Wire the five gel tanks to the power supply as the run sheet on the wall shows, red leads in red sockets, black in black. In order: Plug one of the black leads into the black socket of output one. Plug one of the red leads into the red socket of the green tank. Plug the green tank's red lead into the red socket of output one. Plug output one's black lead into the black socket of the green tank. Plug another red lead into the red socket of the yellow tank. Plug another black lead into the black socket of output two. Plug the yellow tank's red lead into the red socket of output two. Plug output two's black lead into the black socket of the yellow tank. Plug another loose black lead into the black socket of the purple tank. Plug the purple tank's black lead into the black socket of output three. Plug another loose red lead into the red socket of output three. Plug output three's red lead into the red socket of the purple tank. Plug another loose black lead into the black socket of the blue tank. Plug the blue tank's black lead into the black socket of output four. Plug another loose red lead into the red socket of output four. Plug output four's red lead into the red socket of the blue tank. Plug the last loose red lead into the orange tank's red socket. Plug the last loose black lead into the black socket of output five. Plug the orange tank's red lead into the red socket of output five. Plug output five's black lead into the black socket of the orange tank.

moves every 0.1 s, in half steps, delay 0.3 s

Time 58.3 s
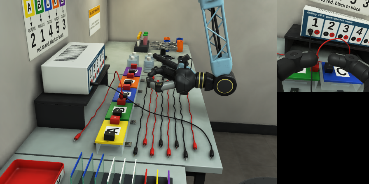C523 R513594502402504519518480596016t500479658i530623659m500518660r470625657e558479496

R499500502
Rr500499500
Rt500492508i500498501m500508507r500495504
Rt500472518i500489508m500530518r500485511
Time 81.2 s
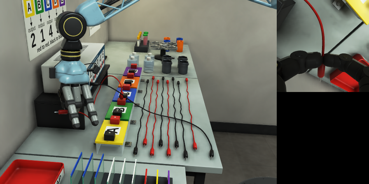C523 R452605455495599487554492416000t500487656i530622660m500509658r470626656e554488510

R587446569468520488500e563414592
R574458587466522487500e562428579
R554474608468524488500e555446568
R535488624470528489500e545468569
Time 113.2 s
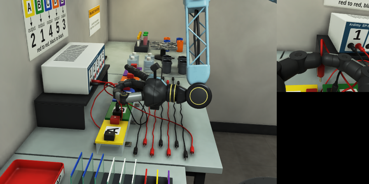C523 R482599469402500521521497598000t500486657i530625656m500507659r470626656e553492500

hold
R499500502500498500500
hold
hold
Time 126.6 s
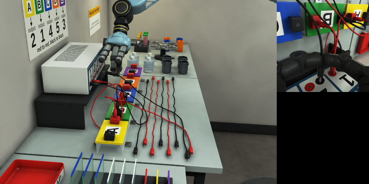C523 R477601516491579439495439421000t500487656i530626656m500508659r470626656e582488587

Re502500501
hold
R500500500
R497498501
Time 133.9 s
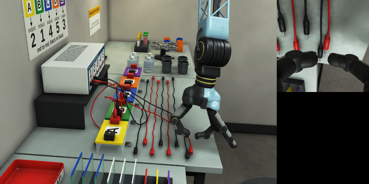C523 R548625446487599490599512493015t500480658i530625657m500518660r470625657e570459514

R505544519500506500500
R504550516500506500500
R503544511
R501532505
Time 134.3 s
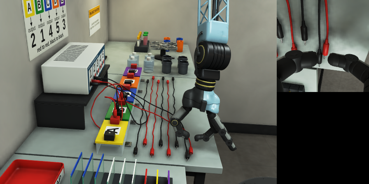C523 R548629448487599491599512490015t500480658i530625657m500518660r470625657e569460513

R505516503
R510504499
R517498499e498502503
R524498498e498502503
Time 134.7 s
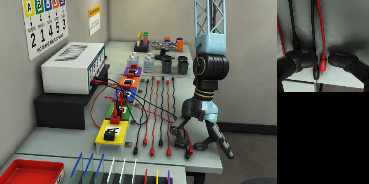C523 R549638451487599491598512488015t500480658i530625657m500518660r470625657e565467512

R531500500e500502500
R531500500e500502500
R529500499e498502499
R529500499e497504501
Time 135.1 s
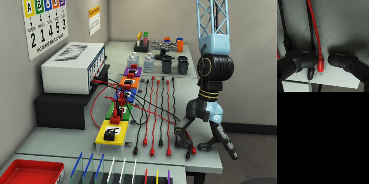C523 R553638450486599491598512488015t500480658i530625657m500518660r470625657e564468512

R529500499e499504502
R526500499501500498500e499504502
R511500497501500491500e499500502
R493500496499500483500e499502509
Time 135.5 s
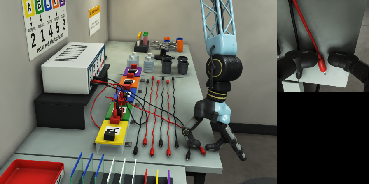C523 R559638450486599491598513488015t500480658i530625657m500518660r470625657e564468512

R484500495498500480500e495510520
R489500496498500485500e494514522
R495500497498500492500e496508514
hold
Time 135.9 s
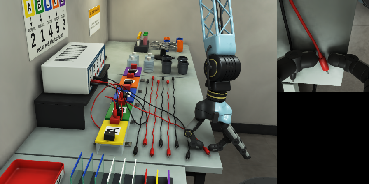C523 R560638449494599491599505488015t500480658i530625657m500518660r470625657e563469513

hold
hold
R500502500
R500506500
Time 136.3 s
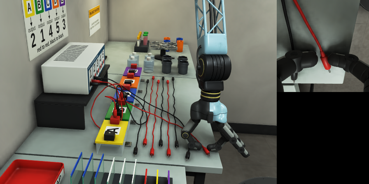C523 R559638449500599490599499488015t500480658i530625657m500518660r470625657e563470516

R500510500
R500512500
R500498500t500499501
Rt500501500i500498502m500497499r500498501
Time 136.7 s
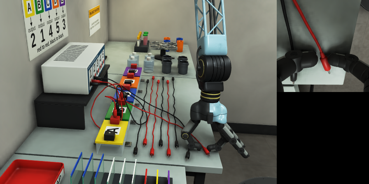C523 R559639449500599490599499488015t500480658i530625657m500518660r470625657e562471516

Rt500504498i500494505m500492497r500495505
Rt500506497i500490508m500489495r500493506
Rt500506497r500492506
Rt500505498i500492506m500493497r500492506
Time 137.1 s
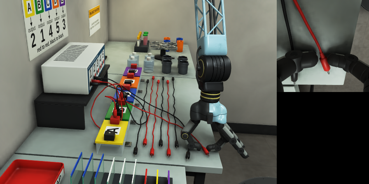C523 R559639449500599490599499488013t500480658i530624657m500517659r470623658e562471516

Rt500502500i500492506m500497500r500492506
R502494501500494500500t500498502i500492505m500503502r500492505
R501492503500486500500i500496502r500495503
R497496505500474500500i500503498r500502498
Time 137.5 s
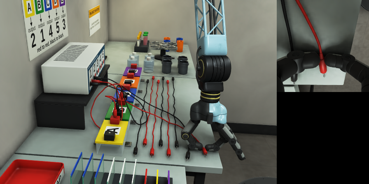C523 R559639449500599490599499488006t500483656i530614666m500513658r470614665e562471516

R494500506500468500500i500516489m500503501r500515489
R495506504500478500500t500498500m500503500r500516488
R500506500i500511491
hold
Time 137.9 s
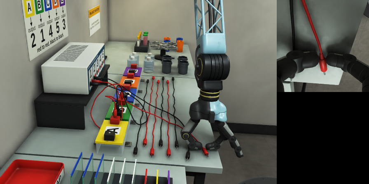C523 R559638449501599490600499502010t500482658i530611668m500515660r470610668e562471518

R500500500500500500500m500501500
hold
hold
hold
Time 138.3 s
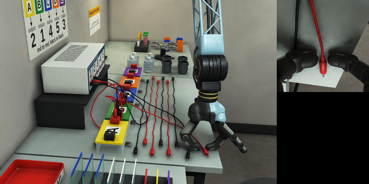C523 R559639449502599490600499508014t500480658i530624658m500518660r470624657e561472520

R500502500
hold
hold
R501504498500492500500t500501501m500499501
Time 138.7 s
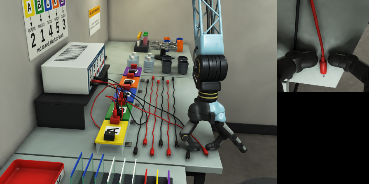C523 R559639449502599490600499509015t500480658i530624657m500518660r470625657e561473520

R501506494498488499500t500505501m500496501
R500504496498492499500
R501504498500496500500m500496501
Rt500500501m500500501
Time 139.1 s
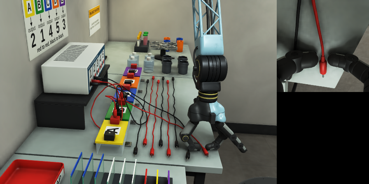C523 R559639449502599490599499512013t500481657i530624657m500517659r470625657e561473520

Rt500505497i500497502m500490495r500497503
Rt500512492i500493506m500479487r500493506
Rt500517489i500492506m500472480
Rt500517490i500492506m500475482r500492506
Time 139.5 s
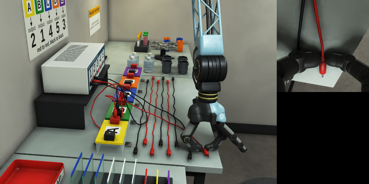C523 R559639448502599490599499515005t500485657i530624657m500513660r470625657e561474520

Rt500515492i500492506m500478486r500492506
Rt500513493i500508494m500480488r500508493
Ri500511492r500511491
Ri500511491
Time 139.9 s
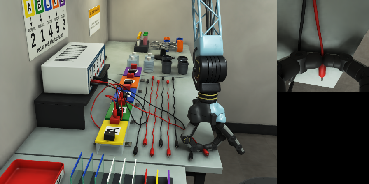C523 R559639449502599490599499515000t500487656i530615664m500509657r470616664e561474520

hold
Ri500502498m500480487
Ri500503497
hold
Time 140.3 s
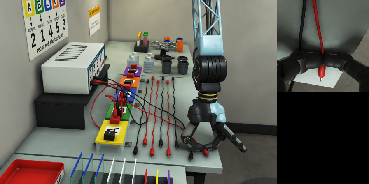C523 R559639449502599490599499515000t500488656i530624658m500509658r470626656e561474520

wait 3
R498480508500504500500
R493454515498506499500
R485424528498512499500
R476404539497518498500
R470398550500524496500e557444591
R464402560501532494500
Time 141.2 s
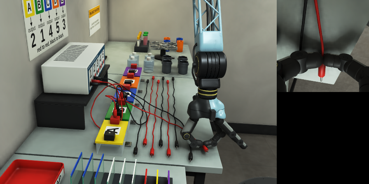C523 R558633451502599489599499512000t500488656i530624657m500509658r470626656e566467526

R451414569503540490500
R441426574502544489500
R428438580498550487500
R415446586495556485500
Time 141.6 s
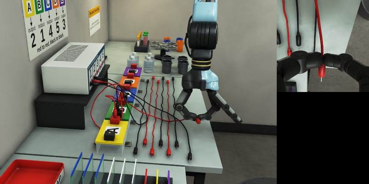C523 R550611462503599489599496490000t500488657i530624657m500509658r470626656e579456544

R403456591489560484500
R397464592482562487500
R395472596478562489500e520546594
R395478596476562490500
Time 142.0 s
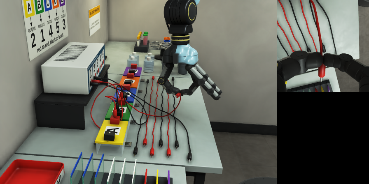C523 R537600477507599486590488459000t500488657i530624657m500509658r470626656e585454556

R398484595472558492500
R404488594470554496500
R408496590470550496500
R410506583472548492500
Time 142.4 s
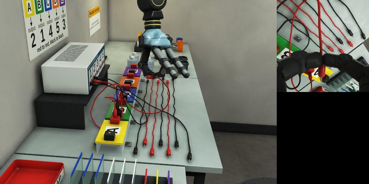C523 R515593496506595469561472426000t500488657i530624657m500509658r470626656e589463575

R407522572472546488500
R410536560474544484500
R424552533482534484500
R442562507488522488500
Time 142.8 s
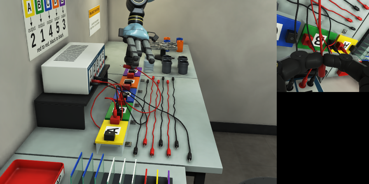C523 R494591515495586449528452417000t500488657i530624657m500509658r470626656e592478591

R464554490494512494500
R482540487497506498500
R494520491500504500500
R499508495
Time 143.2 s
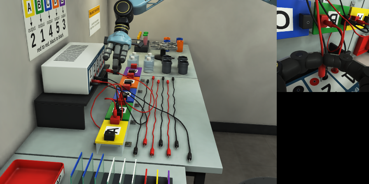C523 R478601523491578438501438422000t500488657i530625657m500509658r470626656e584496594

hold
hold
R500500500
R497498501
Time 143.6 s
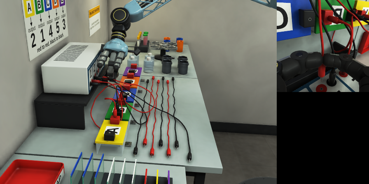C523 R475607521490577438498437422000t500488657i530625657m500509658r470626656e582501593

R493494503
R491492504
R491494504
R491494504
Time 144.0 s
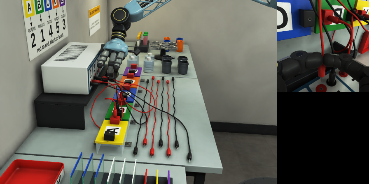C523 R475607521490578438498437422000t500488657i530625657m500509658r470626656e582500593

R492496502
R491500499
R492504498
R492504498
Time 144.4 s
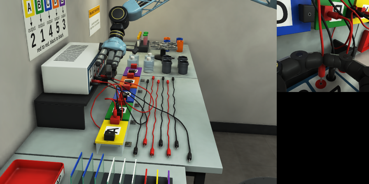C523 R473605522490578438498437422000t500488657i530625657m500509658r470626656e581501592

R492502498
R492500498
R493498500
R497494505
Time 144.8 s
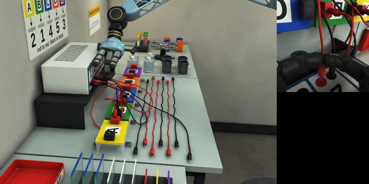C523 R471606522490578438498437422000t500488657i530625657m500509658r470626656e579502591

R498490508
R498488508
R498488508
R499488509
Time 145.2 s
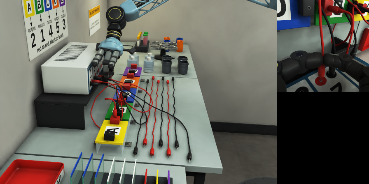C523 R470605522490578438498437422000t500488657i530625657m500509658r470626656e579502591

R498490508
R493492508
R490494505
R487496502
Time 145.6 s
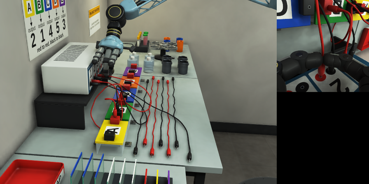C523 R470603523490578438498437422000t500488657i530625657m500509659r470626656e579501591

R485498502
R482498503
R484496504
hold
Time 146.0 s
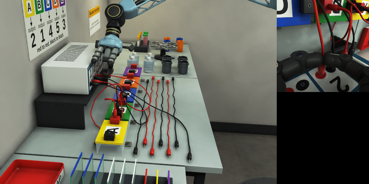C523 R469603523491578438498437422000t500488657i530625657m500509659r470626656e579502590

hold
hold
R492496505t500497501i500501499m500504501r500499501
R495496501t500493501m500509501
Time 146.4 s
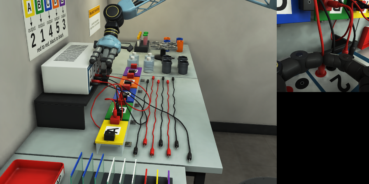C523 R468604523491578438498437422000t500488657i530625657m500509659r470626656e578503590

R497498501t500490501m500512501
Rt500490501i500501499m500509501
R499500502t500492501m500503500
R503500499t500499500m500499500
R502498501
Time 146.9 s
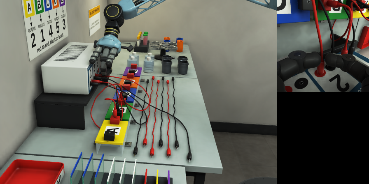C523 R467603523490578438498437422013t500482658i530624658m500518660r470625657e578502590

R501496503t500503500
R502492508t500502500
R505486510
R514472508500508493500
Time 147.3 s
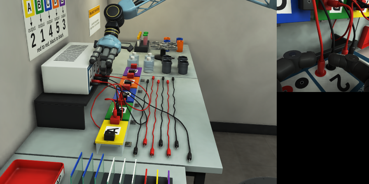C523 R467603523490578438498437422017t500478658i530624658m500519660r470625657e578502590

R525458501499520483500
R541446490500538469500
R553440478498552457500
R557448467494558452500
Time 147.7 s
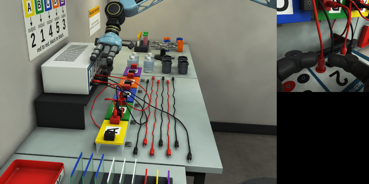C523 R469599525490578438492437423015t500480658i530624658m500518660r470625657e581496591

R555464459490558454500
R551476454485558458500
R548482452483556462500
R545486448481556465500
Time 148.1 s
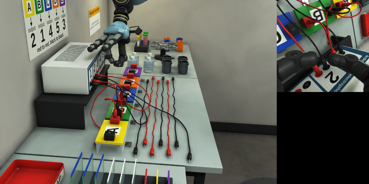C523 R479589521490579440451443434015t500480658i530624658m500518660r470625657e586480586

R544492447480556467500
R542494446481560470500
R540496442480564471500
R537498438482570472500
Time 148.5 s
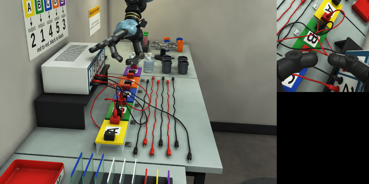C523 R491584509484575435412460475015t500480658i530624658m500518660r470625657e593465582

R537500438483574471500
R540500438483578471500
R541502436483582471500
R542504434482586468500
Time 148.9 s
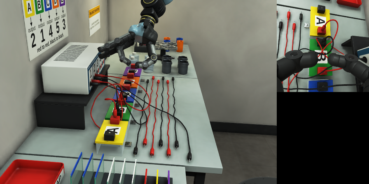C523 R498584498470571436405478521015t500480658i530624658m500518660r470625657e598459580

R543504433482588464500
R546506432480586460500
R546508432479584457500
R544512438480580455500e463486431
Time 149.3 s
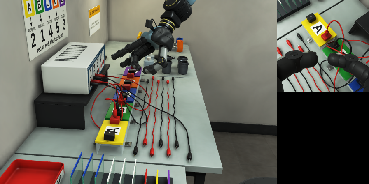C523 R506584484452573452433505574015t500480658i530624658m500518660r470625657e600454577

R543512440482574456500e463490433
R544512443483568455500e465498442
R541514443484564453500e462510454
R541520443484564453500e455524463
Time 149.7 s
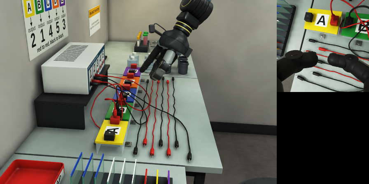C523 R518587470454585474505532595015t500480658i530624658m500518660r470625657e592452563

R544528443488568451500e446538465
R549536438489572449500
R548548436492576451500
R543560440497576458500
